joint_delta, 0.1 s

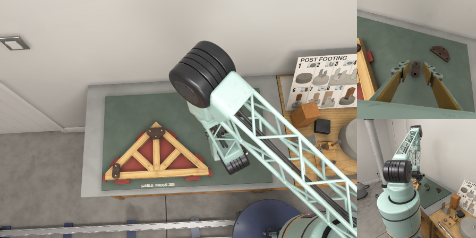R joints -45 68 139 25 -59 19, 545 335 76, 58 7 -81, 11 -99 0, 49. Torso joints 340. Base. Camera 152 490 1408, 33 1 -94, -7 -100 -4

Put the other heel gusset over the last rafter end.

R505520484496496500500 B500500500
